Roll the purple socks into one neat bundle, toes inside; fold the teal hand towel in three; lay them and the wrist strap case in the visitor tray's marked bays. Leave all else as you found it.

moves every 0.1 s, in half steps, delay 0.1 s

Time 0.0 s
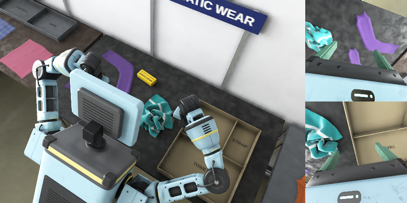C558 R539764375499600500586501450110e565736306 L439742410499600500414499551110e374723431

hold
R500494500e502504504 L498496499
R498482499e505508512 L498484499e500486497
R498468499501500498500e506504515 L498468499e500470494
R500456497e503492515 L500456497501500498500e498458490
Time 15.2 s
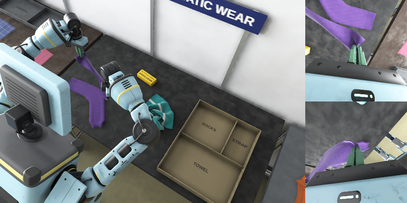C558 R450752410487599500512502401002e496710343 L401752480496599488411502546004e342716443

hold
hold
hold
hold
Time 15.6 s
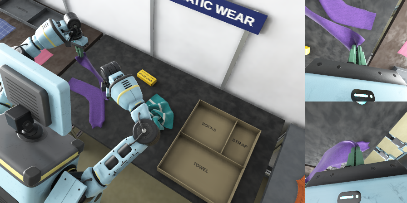C558 R450752410487599500512502401002e496710343 L401752480496599488411502546004e342716443

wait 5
R500504500 L500504500
R500524506501500498500 L500524506503498497500
R499546510504502495500 L499546510504496495500
R483560501504502493500 L486560501505496494500
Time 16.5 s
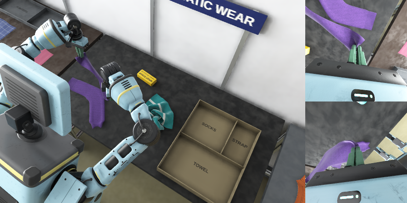C558 R450754410488599501511502401002e496711344 L401754480497599488411502546004e341717444

R468562489504500493500 L471562488505496494500
R454558474505500494500 L455558476504498493500
R449552468505500494500e498508506 L450552466504500493500
R452552467505500494500e496506507 L453552466504500493500
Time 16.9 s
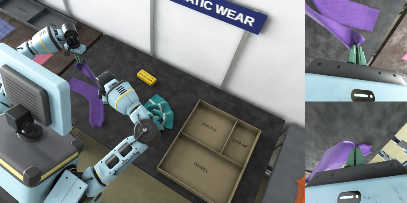C558 R445765409492600503511504401002e497715345 L397766479501600492410504544004e328725446

R456554471505500494500e491508514 L458554470504500495500
R461556475504500495500 L461556475504500495500
R462556476504500495500 L462556476504500495500
R465550479 L465550479
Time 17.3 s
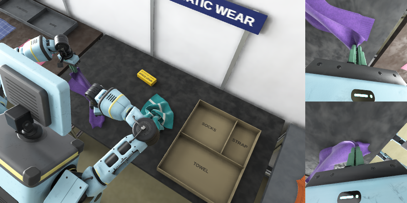C558 R435777402497600507511508401002e495717348 L387778471505600495411507544004e311731445

R470546480 L470546480500498497500
R474542484 L476542482
R477536486500500500510 L480538486500500500500
R483530489500500500504 L484530492
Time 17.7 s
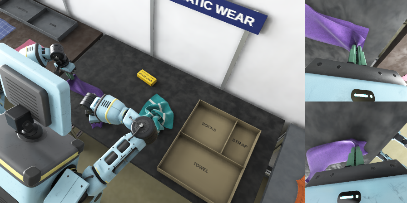C558 R428789397499600509511509401002e493722351 L379789466508600496411509544004e302736443

R491522489500498500509 L487522494500500500510
R496512492 L491512498500500500509
R500504494500500500510e501496498 L493504502500500500511
R501500496e503494497 L495500503
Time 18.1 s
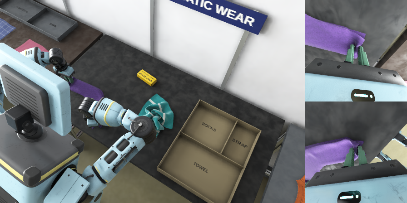C558 R425794395499600509512509401013e492724353 L377794465508600496411509544013e299737442

R501498493e498494499 L495498503
R501488490 L493488505
R503478484 L488478505
R508464475 L485460503499494502500
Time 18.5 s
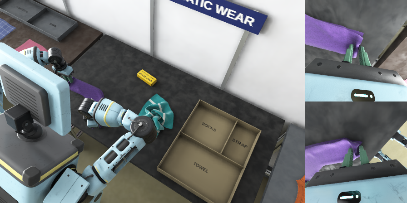C558 R426794394499600509511509401020e493723352 L376794465508600496411509544020e298737441

R515454466 L488448495499482502500
R537454456500494497500 L513450469499458504500
R558458449499490492500 L538460443496434507500e526474509
R571462447499488492500 L553466430498422509500
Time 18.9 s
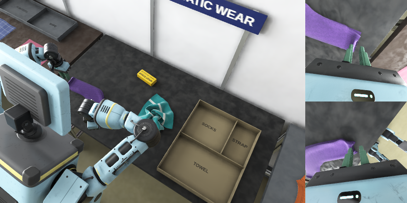C558 R430784386500600509513509401020e498718345 L374784463507600496405508529020e297734441

R575464445499488492500 L554468426499418507500
R575466445499488492500e537480409 L556472424500418506500
R572466445499488492500 L554476426499418504500e561480512
R572464445498488493500 L556482424499422504504e568476510
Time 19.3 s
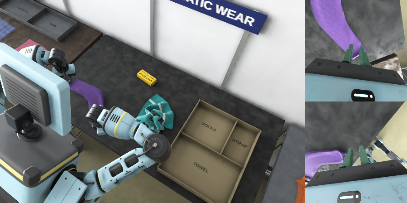C558 R444777376504599509521508403020e507714327 L384778450503600499402503478020e308729444

R577464445498488490500 L560488419503426503500e573474506
R579464443498488490500 L561498418506432502507
R580462442499488492500 L561504418506438500500
R580464442499486492500 L559512417506442500506
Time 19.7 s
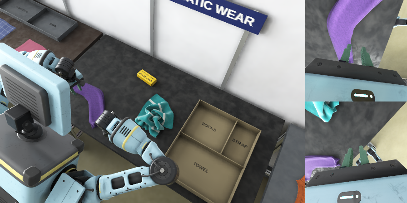C558 R460769365509599510531507405020e513713304 L397774433500600502429501430030e324724446

R579462443498486490500 L562514416507444498500
R577462442498488490500 L561518418505446497506e595490483
R579462443498488490500 L561520418507446495500e595490477
R579462443499488492500 L561518418507446495506e598494470
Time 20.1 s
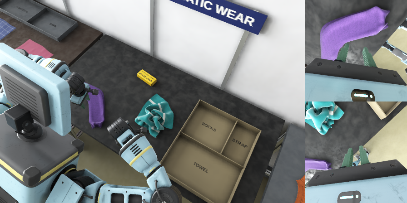C558 R480760351515598511541504409020e514718281 L412778413498600507469506405043e344722444

R579462443499488492500 L561518418505446494500e596496463
R569468448499490492500 L548514433505456494500
R553476461498492493500 L528508461504472495500
R532484477 L510504485
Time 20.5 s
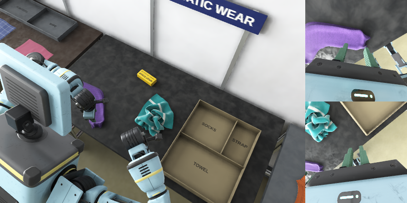C558 R495753340519597513549502413020e510725263 L423781398498599511504511401049e364721437

R514492493 L503502497500496497500
R503498500498500499500
hold
hold
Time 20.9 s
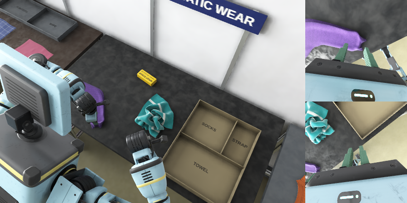C558 R501750336520597513551500414020e509727260 L425782395499599512513512402049e366721436

hold
hold
R499500502 L502500501
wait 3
L498512499499500502507
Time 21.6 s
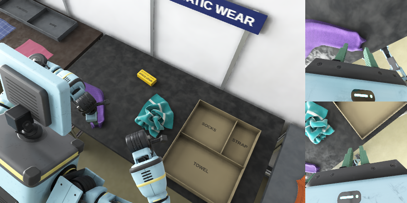C558 R500750336521597512552500414020e509727261 L426782395499599512513512402049e366721436

L497536497
L497550497
L495548496
L497538497500502500500
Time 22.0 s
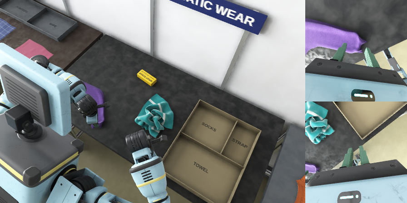C558 R500750336521597512552500414020e509727261 L425787395498599512513512402056e366725436

L498530499
L498520499
L500512500
L500506500
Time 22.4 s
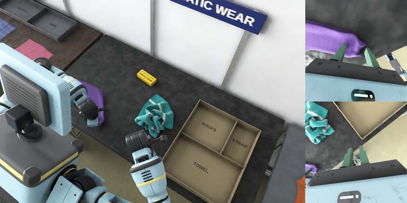C558 R500750336521597512552500414020e509727261 L425795394498599512512512401056e367729436

L500506500
hold
hold
L500504503502500501486
L499504507
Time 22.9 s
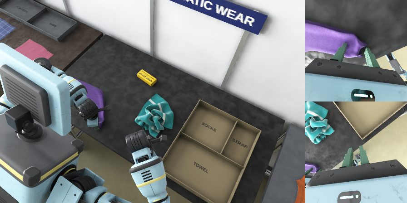C558 R500750336521597512552500414020e509727261 L425795394498599511512511401055e367729436

L499502510503498500478
L498502514
L500502513500500500490
L500502513500500500490
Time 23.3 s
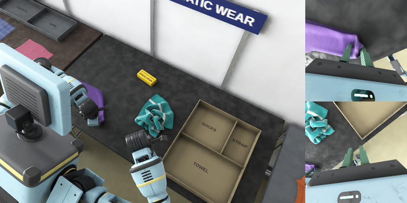C558 R500750336521597512552500414020e509727261 L424795396498599512512512401028e366729437

L498502512500500500491
L498502512500500500491
L498502509500500500492
L499504504500500500495
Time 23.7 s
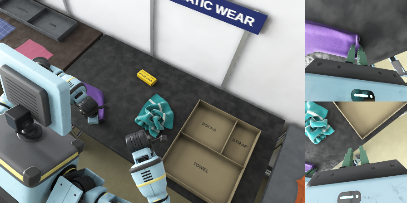C558 R500750336521597512552500414020e509727261 L424795398498599512512512402009e364729438

hold
hold
L500492503490500499500
L500484506481500497500
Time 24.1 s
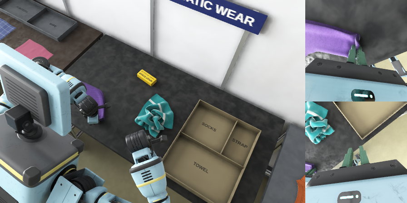C558 R500750336521597512552500414020e509727261 L424795399498599512512513402005e364729438

L500474513468500494500
L497464519458502494500
L496468523454500496500
L497480526454500496500
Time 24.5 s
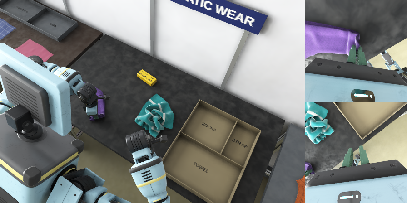C558 R500750336521597512552500414020e509727261 L424789402502599487512486402005e355732442

L497488529454500496500
L497490531454500496500
L496496533454500496500
L496504533455500494500
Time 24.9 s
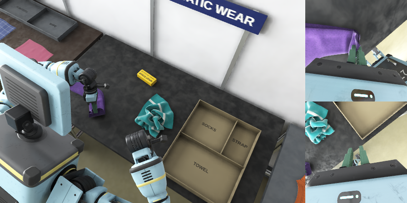C558 R500750336521597512552500414020e509727261 L423786408505589454511454412005e345740444

L495514535458500494500
L496522533463500495500
L497522526471500497500
L499516517480500499510
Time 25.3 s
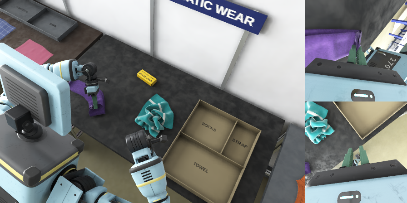C558 R500750336521597512552500414020e509727261 L422789416509571430508430429005e341750444

L498506509
hold
L500500500500500500500
L500498503
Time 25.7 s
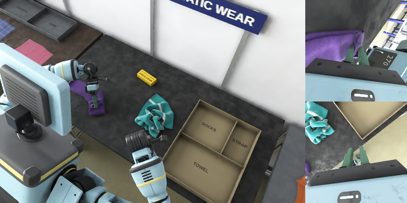C558 R500750336521597512552500414020e509727261 L422790417509567426508425434015e341753443

L498484514
L498470527503500500506
L498468524516500503500
L499474510531500503510
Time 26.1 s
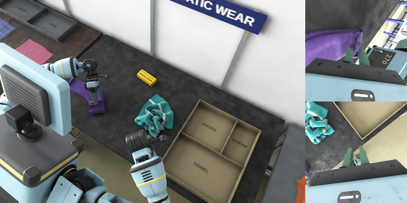C558 R500750336521597512552500414020e509727261 L422787420510567426508426434017e341751444

L502484491547500506500
L502494478556500508506
L503496471560500506500
L505496473560500506506e527436496
